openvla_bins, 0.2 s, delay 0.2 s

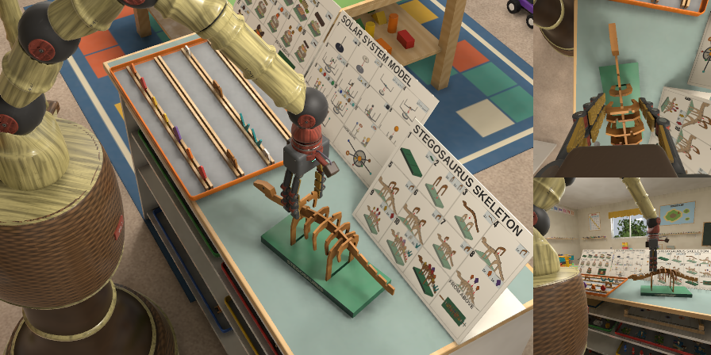R 87 48 1707, 2 67 74, 77 -48 42, 66. Camera 1466, -1 -67 -74

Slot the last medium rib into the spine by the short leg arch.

128 129 128 128 128 128 109
